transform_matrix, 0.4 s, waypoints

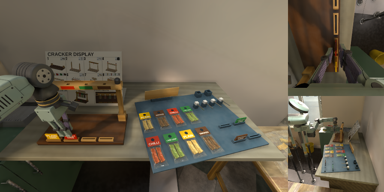R 647 153 91, 1 -1 -100, -94 35 -1, 19. Base. Head -20 36. Camera 238 -30 493, 76 -28 -59, -34 -94 0
matrix: -0.353 -0.936 0.005 0.647 -0.936 0.353 -0.007 0.153 0.004 -0.007 -1.000 0.091; gripper: 0.019
base: 0.000 0.000 0.000
head: -0.349 0.628

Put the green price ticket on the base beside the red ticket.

matrix: -0.337 -0.941 0.001 0.635 -0.941 0.337 -0.005 0.097 0.004 -0.003 -1.000 0.134
head: -0.352 0.628
